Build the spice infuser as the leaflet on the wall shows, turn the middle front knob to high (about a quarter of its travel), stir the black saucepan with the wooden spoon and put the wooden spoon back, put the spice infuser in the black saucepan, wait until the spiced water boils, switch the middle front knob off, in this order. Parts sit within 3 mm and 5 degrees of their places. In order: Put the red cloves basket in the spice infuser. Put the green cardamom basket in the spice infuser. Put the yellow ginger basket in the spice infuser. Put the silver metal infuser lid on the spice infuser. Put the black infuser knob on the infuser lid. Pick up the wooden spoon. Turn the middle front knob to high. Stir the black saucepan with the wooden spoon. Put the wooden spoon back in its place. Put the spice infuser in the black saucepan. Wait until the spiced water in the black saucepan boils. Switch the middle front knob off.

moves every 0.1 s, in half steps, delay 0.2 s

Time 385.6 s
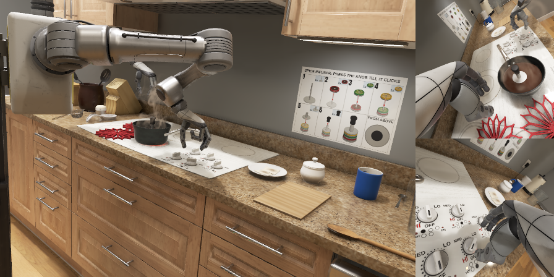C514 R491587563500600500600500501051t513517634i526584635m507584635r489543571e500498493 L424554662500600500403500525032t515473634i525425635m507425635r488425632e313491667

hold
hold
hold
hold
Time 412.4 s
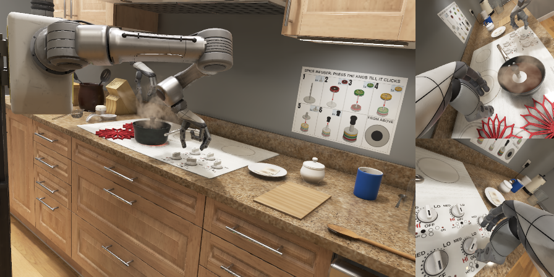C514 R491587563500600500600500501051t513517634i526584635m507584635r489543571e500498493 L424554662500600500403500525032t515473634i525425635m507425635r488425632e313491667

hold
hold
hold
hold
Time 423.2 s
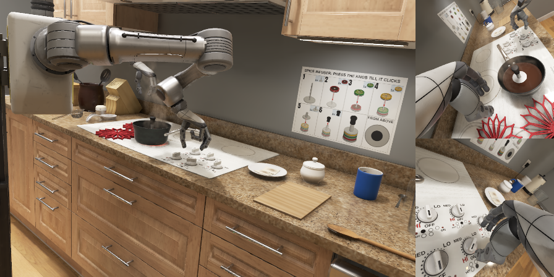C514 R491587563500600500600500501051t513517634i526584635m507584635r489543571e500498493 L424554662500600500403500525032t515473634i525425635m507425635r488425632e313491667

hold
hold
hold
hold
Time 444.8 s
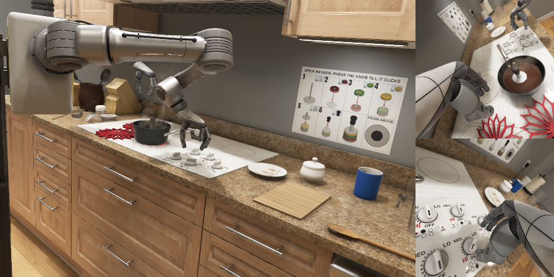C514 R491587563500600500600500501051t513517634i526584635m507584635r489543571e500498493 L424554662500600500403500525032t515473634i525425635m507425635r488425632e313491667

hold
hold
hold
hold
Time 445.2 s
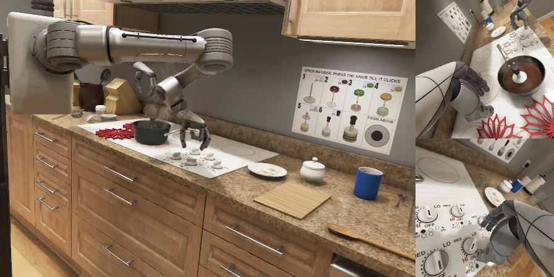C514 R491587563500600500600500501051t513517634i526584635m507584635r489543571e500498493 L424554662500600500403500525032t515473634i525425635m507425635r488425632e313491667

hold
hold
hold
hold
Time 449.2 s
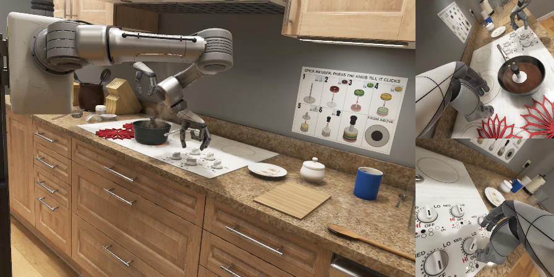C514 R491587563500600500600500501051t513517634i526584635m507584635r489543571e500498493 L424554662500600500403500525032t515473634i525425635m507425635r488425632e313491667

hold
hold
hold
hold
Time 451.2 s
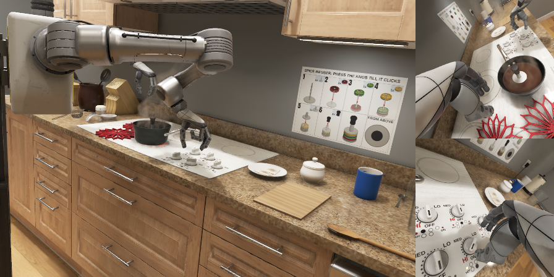C514 R491587563500600500600500501051t513517634i526584635m507584635r489543571e500498493 L424554662500600500403500525032t515473634i525425635m507425635r488425632e313491667

hold
hold
hold
hold
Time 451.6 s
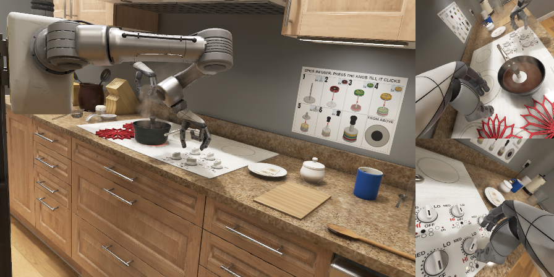C514 R491587563500600500600500501051t513517634i526584635m507584635r489543571e500498493 L424554662500600500403500525032t515473634i525425635m507425635r488425632e313491667

hold
hold
hold
hold
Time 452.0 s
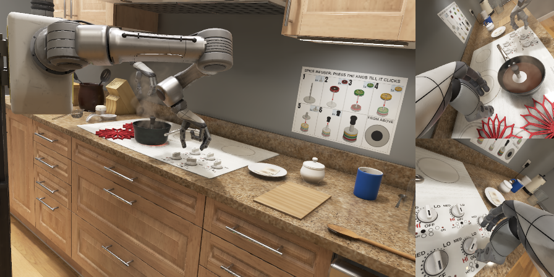C514 R491587563500600500600500501051t513517634i526584635m507584635r489543571e500498493 L424554662500600500403500525032t515473634i525425635m507425635r488425632e313491667

hold
hold
hold
hold
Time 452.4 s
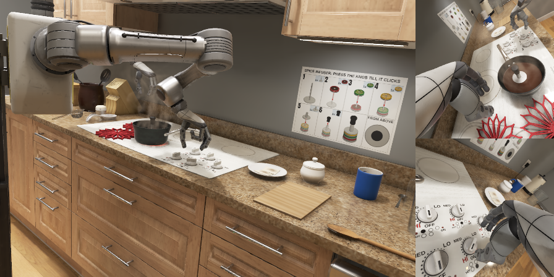C514 R491587563500600500600500501051t513517634i526584635m507584635r489543571e500498493 L424554662500600500403500525032t515473634i525425635m507425635r488425632e313491667

hold
hold
hold
hold
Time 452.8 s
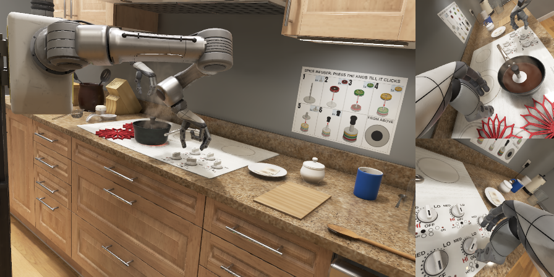C514 R491587563500600500600500501051t513517634i526584635m507584635r489543571e500498493 L424554662500600500403500525032t515473634i525425635m507425635r488425632e313491667

hold
hold
hold
hold
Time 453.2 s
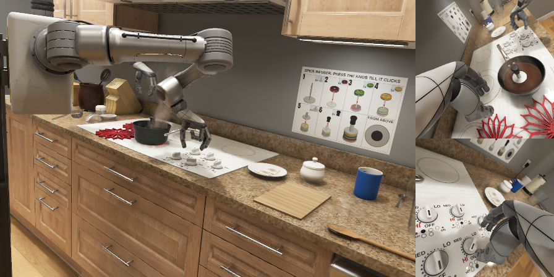C514 R491587563500600500600500501051t513517634i526584635m507584635r489543571e500498493 L424554662500600500403500525032t515473634i525425635m507425635r488425632e313491667

hold
hold
hold
hold
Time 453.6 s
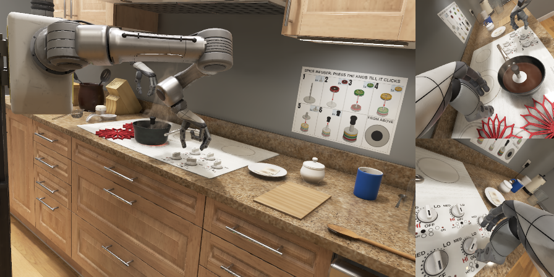C514 R491587563500600500600500501051t513517634i526584635m507584635r489543571e500498493 L424554662500600500403500525032t515473634i525425635m507425635r488425632e313491667

hold
hold
hold
hold
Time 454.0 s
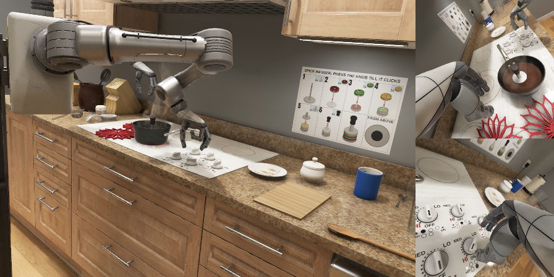C514 R491587563500600500600500501051t513517634i526584635m507584635r489543571e500498493 L424554662500600500403500525032t515473634i525425635m507425635r488425632e313491667

hold
hold
hold
hold
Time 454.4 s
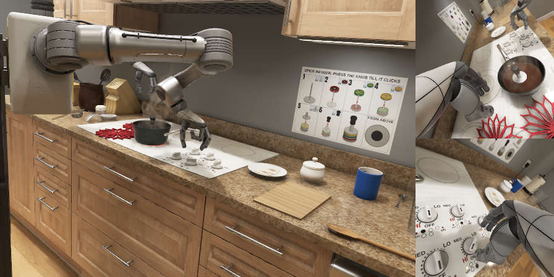C514 R491587563500600500600500501051t513517634i526584635m507584635r489543571e500498493 L424554662500600500403500525032t515473634i525425635m507425635r488425632e313491667

hold
hold
hold
hold
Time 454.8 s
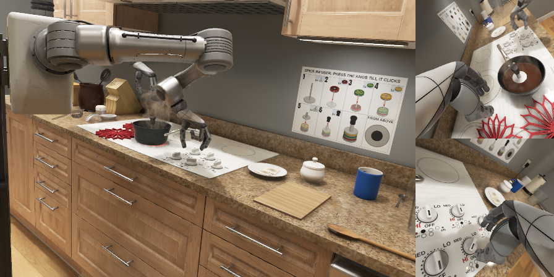C514 R491587563500600500600500501051t513517634i526584635m507584635r489543571e500498493 L424554662500600500403500525032t515473634i525425635m507425635r488425632e313491667

hold
hold
hold
hold
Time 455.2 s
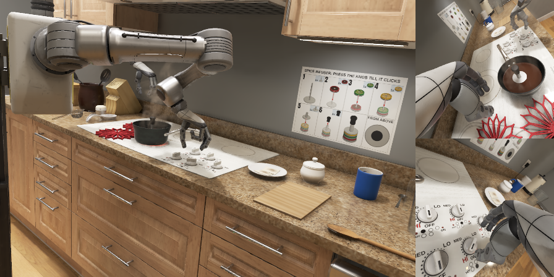C514 R491587563500600500600500501051t513517634i526584635m507584635r489543571e500498493 L424554662500600500403500525032t515473634i525425635m507425635r488425632e313491667

hold
hold
hold
hold
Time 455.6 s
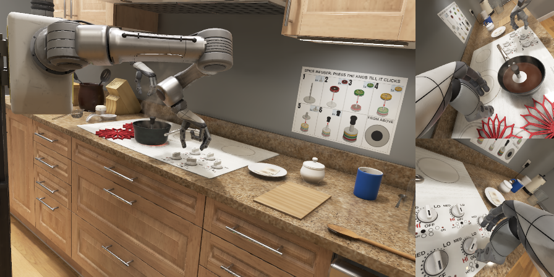C514 R491587563500600500600500501051t513517634i526584635m507584635r489543571e500498493 L424554662500600500403500525032t515473634i525425635m507425635r488425632e313491667

hold
hold
hold
hold
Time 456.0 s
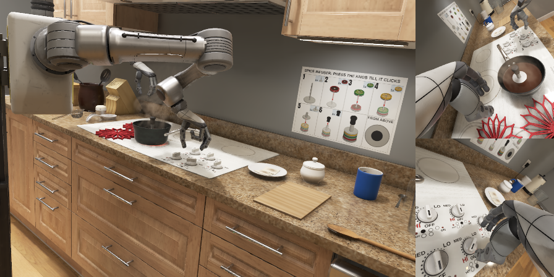C514 R491587563500600500600500501051t513517634i526584635m507584635r489543571e500498493 L424554662500600500403500525032t515473634i525425635m507425635r488425632e313491667

hold
hold
hold
hold
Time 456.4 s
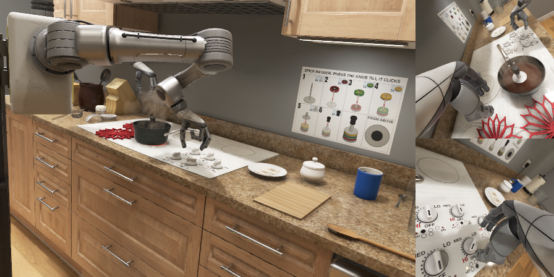C514 R491587563500600500600500501051t513517634i526584635m507584635r489543571e500498493 L424554662500600500403500525032t515473634i525425635m507425635r488425632e313491667

hold
hold
hold
hold
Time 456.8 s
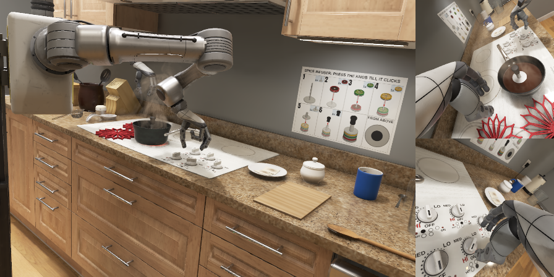C514 R491587563500600500600500501051t513517634i526584635m507584635r489543571e500498493 L424554662500600500403500525032t515473634i525425635m507425635r488425632e313491667

hold
hold
hold
hold
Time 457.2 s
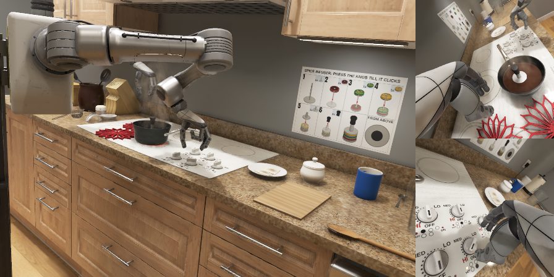C514 R491587563500600500600500501051t513517634i526584635m507584635r489543571e500498493 L424554662500600500403500525032t515473634i525425635m507425635r488425632e313491667

hold
hold
hold
hold
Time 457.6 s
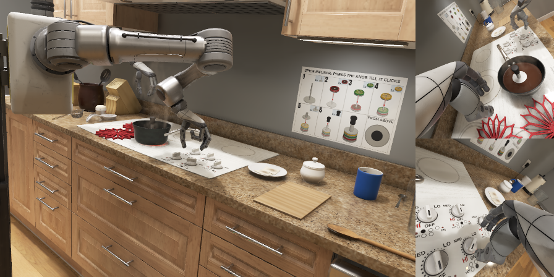C514 R491587563500600500600500501051t513517634i526584635m507584635r489543571e500498493 L424554662500600500403500525032t515473634i525425635m507425635r488425632e313491667

hold
hold
hold
hold
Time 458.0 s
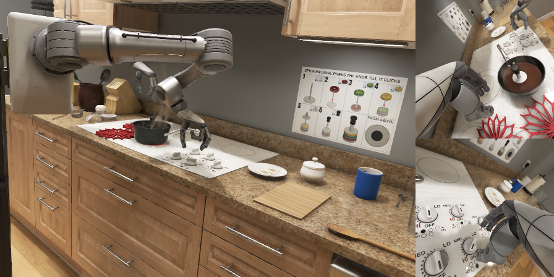C514 R491587563500600500600500501051t513517634i526584635m507584635r489543571e500498493 L424554662500600500403500525032t515473634i525425635m507425635r488425632e313491667

hold
hold
hold
hold
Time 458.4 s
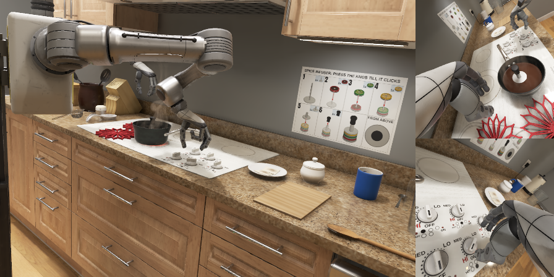C514 R491587563500600500600500501051t513517634i526584635m507584635r489543571e500498493 L424554662500600500403500525032t515473634i525425635m507425635r488425632e313491667

hold
hold
hold
hold
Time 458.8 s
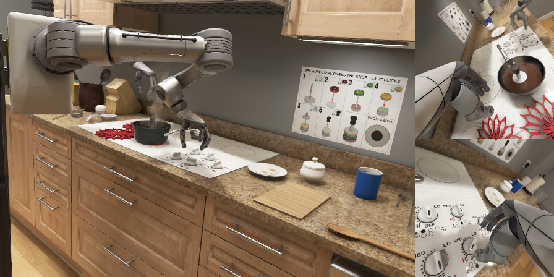C514 R491587563500600500600500501051t513517634i526584635m507584635r489543571e500498493 L424554662500600500403500525032t515473634i525425635m507425635r488425632e313491667

hold
hold
hold
hold
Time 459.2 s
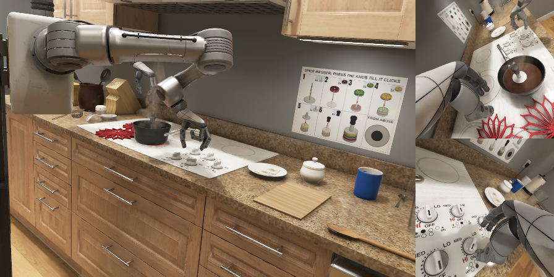C514 R491587563500600500600500501051t513517634i526584635m507584635r489543571e500498493 L424554662500600500403500525032t515473634i525425635m507425635r488425632e313491667

hold
hold
hold
hold
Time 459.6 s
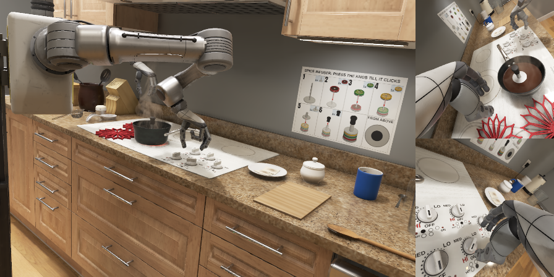C514 R491587563500600500600500501051t513517634i526584635m507584635r489543571e500498493 L424554662500600500403500525032t515473634i525425635m507425635r488425632e313491667

hold
hold
hold
hold
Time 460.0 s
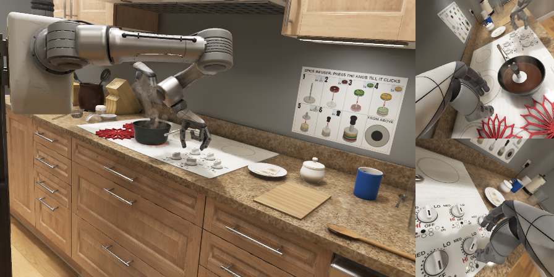C514 R491587563500600500600500501051t513517634i526584635m507584635r489543571e500498493 L424554662500600500403500525032t515473634i525425635m507425635r488425632e313491667

hold
hold
hold
hold
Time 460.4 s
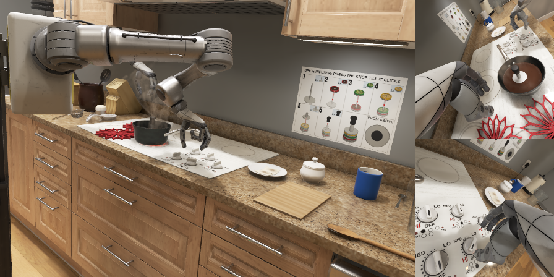C514 R491587563500600500600500501051t513517634i526584635m507584635r489543571e500498493 L424554662500600500403500525032t515473634i525425635m507425635r488425632e313491667

hold
hold
hold
hold
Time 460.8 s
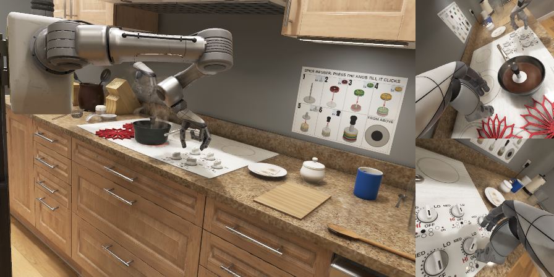C514 R491587563500600500600500501051t513517634i526584635m507584635r489543571e500498493 L424554662500600500403500525032t515473634i525425635m507425635r488425632e313491667

hold
hold
hold
hold
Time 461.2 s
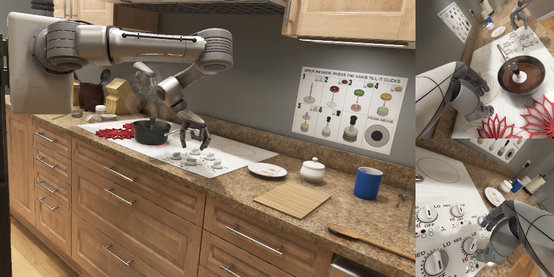C514 R491587563500600500600500501051t513517634i526584635m507584635r489543571e500498493 L424554662500600500403500525032t515473634i525425635m507425635r488425632e313491667

hold
hold
hold
hold
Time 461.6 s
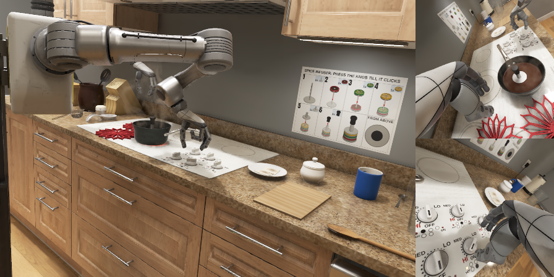C514 R491587563500600500600500501051t513517634i526584635m507584635r489543571e500498493 L424554662500600500403500525032t515473634i525425635m507425635r488425632e313491667

hold
hold
hold
hold
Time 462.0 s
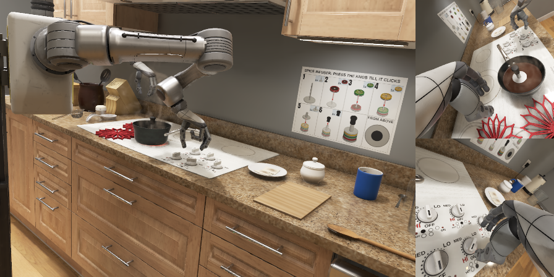C514 R491587563500600500600500501051t513517634i526584635m507584635r489543571e500498493 L424554662500600500403500525032t515473634i525425635m507425635r488425632e313491667

hold
hold
hold
hold
